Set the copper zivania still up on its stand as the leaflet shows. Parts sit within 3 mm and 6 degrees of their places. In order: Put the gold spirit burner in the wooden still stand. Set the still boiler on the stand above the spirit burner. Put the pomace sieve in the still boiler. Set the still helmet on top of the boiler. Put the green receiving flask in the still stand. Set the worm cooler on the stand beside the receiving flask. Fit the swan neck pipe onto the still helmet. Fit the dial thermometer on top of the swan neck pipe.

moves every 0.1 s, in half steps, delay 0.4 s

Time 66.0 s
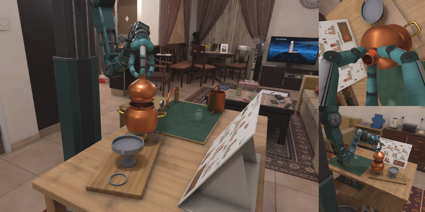C520 R483542450507584447489554584022t500480652i517510652m484509652e438551519

R498506504i480487488m520487488
R498504504i480487488m520487488
R498506502504500502500i480487488m520487488
R497508494508500501500i480487488m520487488
R499510486510500501500i480487488m520487488
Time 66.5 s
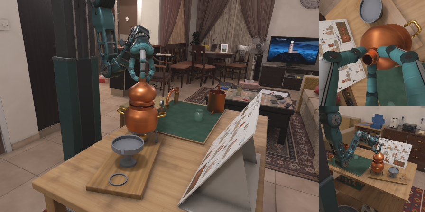C520 R483546451507584446489555583022t500480652i517510652m484509653e435552522

R499510484512500501500i480487488m520487488
R501508486512500501500i480487488m520487488
R501506486510500501500i480487488m520487488
R499506488506500501500i480487488m520487488
R499506492504500502500i480487488m520487488
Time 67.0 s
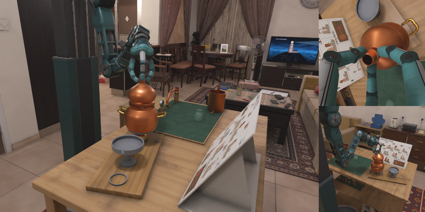C520 R483548451506587450489550586022t500480652i517510652m484509653e437551519

Ri480487488m520487488
Ri480486488m520487488
Ri480486488m520487488
R500506496t500513494i485490491m515490491
Rt500504499i495496498m505497498
